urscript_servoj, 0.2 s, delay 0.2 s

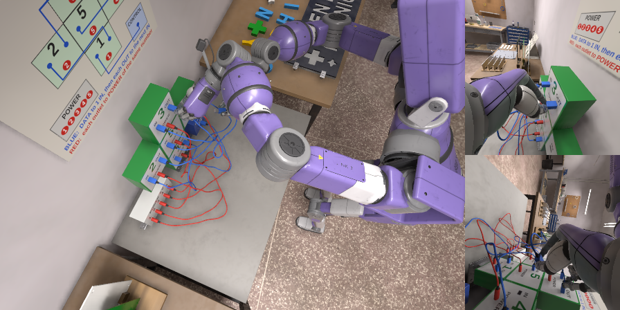R joints 92 32 -64 94 99 -43 -99, 573 59 300, 70 49 -52, -56 83 1, 2, tips 16 34 124, 17 59 126, 7 45 63, -10 43 55. L joints 132 14 -106 71 59 -102 160, 676 147 383, 65 8 -75, 11 -99 -1, 0, tips 12 -40 123, 16 -56 126, 6 -44 70, -10 -41 62. Torso joints 442. Base. Camera 376 478 1094, 13 -33 -93, -93 -36 -1
servoj([1.6043, 0.5590, -1.1202, 1.6491, 1.7281, -0.7433, -1.7236]) # right
rq_move(249) # right
set_thumb([0.016, 0.034, 0.124]) # right
set_index([0.017, 0.059, 0.126]) # right
set_middle([0.007, 0.045, 0.063]) # right
set_ring([-0.010, 0.043, 0.055]) # right
servoj([2.3089, 0.2460, -1.8467, 1.2359, 1.0298, -1.7833, 2.7968]) # left
rq_move(255) # left
set_thumb([0.012, -0.040, 0.123]) # left
set_index([0.016, -0.056, 0.126]) # left
set_middle([0.006, -0.044, 0.070]) # left
set_ring([-0.010, -0.041, 0.062]) # left
set_torso([0.442])
set_base([0.000, 0.000, 0.0000])

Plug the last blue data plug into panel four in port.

rq_move(255) # right
set_thumb([0.017, 0.051, 0.118]) # right
set_index([0.019, 0.041, 0.119]) # right
set_ring([-0.010, 0.043, 0.056]) # right
servoj([2.3030, 0.2406, -1.8487, 1.2181, 1.0217, -1.7650, 2.7901]) # left
rq_move(213) # left
set_thumb([0.015, -0.027, 0.124]) # left
set_index([0.015, -0.071, 0.125]) # left
set_middle([0.006, -0.043, 0.074]) # left
set_ring([-0.010, -0.041, 0.066]) # left
